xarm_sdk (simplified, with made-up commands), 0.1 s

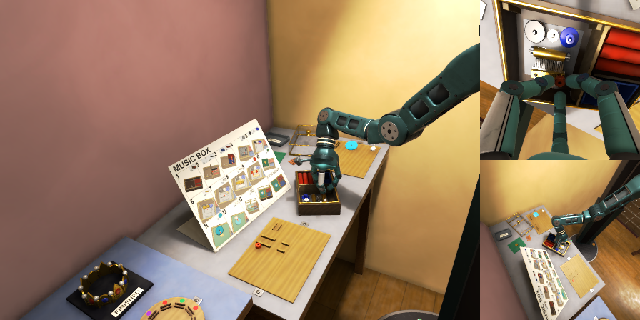R 259 -394 52, 0 0 -100, -64 -77 0, 21, tips 0 -18 152, 16 9 152, -16 9 153. Base. Camera 727 496 734, -17 -86 -48, -96 25 -10
arm.set_servo_cartesian([259.4, -393.5, 52.1, 180.0, 0.3, -39.8])
arm.set_gripper_position(118)
arm.move_thumb(0.0, -18.4, 152.3)
arm.move_index(16.2, 9.3, 152.3)
arm.move_middle(-16.2, 9.4, 152.6)
base.move(0.0, 0.0, 0.0)

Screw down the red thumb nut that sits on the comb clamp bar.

arm.set_servo_cartesian([260.2, -394.3, 52.4, 180.4, 0.2, -10.6])
arm.set_gripper_position(123)
arm.move_thumb(0.0, -18.6, 152.4)
arm.move_index(16.2, 9.0, 152.3)
arm.move_middle(-15.8, 9.2, 152.2)
base.move(-0.2, 0.0, 0.0)
